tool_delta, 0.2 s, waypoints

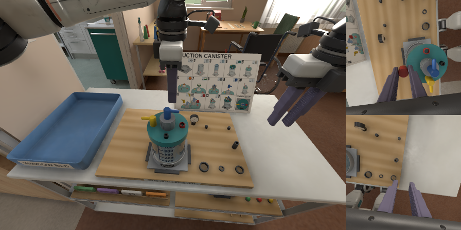R 293 261 242, 0 100 0, 100 0 -8, 29. L -1 251 339, 0 100 1, -6 1 -100, 24. Base. Head 3 45. Camera 506, 0 71 71, 100 0 0

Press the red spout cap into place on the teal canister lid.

R500500500500500500500 L529535473500500500476 B500500500 E499500
